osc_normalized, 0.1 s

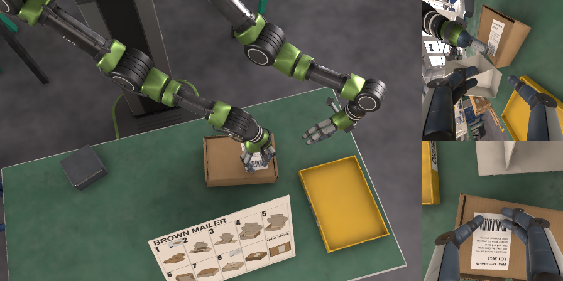R 554 333 896, 38 -7 -92, 5 -99 9, 30, tips 0 -24 145, 12 23 147, -12 23 147. L 539 516 971, 16 -85 -50, -10 49 -87, 53, tips 0 35 146, 12 -35 147, -12 -34 146. Base. Camera 941 129 2210, -36 5 -93, 25 97 -4

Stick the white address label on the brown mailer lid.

[-0.024, 0.000, -0.003, 0.000, 0.000, 0.000, 0.52, 0.000, 0.000, 0.000, 0.000, 0.000, 0.000, 0.000, 0.000, 0.000, 0.000, 0.000, 0.000, 0.000, 0.000, 0.000, 0.17, 0.000, 0.000, 0.000, 0.000, 0.000, 0.000, 0.000, 0.000, 0.000, 0.000, 0.000, 0.000]
